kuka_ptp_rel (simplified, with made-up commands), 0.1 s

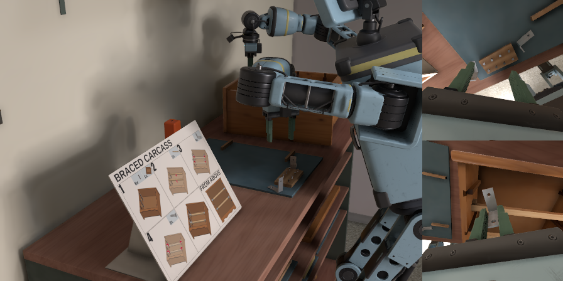R joints 141 64 -114 83 -78 96 8, 496 -480 258, 1 -1 -100, 16 -99 1, 19. L joints 118 9 -96 114 -82 86 44, 328 -12 153, -1 7 -100, -86 -51 -3, 66. Torso joints 463. Base. Camera 205 1553 750, 21 -91 -36, -98 -21 -2

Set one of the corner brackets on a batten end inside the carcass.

R: PTP_REL {A1 0.24, A2 2.83, A3 -0.58, A4 -0.86, A5 -1.56, A6 0.10, A7 -10.45}
R: GRIP(0.0)
L: PTP_REL {A1 -0.87, A2 -2.74, A3 -0.62, A4 -0.71, A5 -1.45, A6 -1.22, A7 -5.79}
SET_torso({t1 0.9})
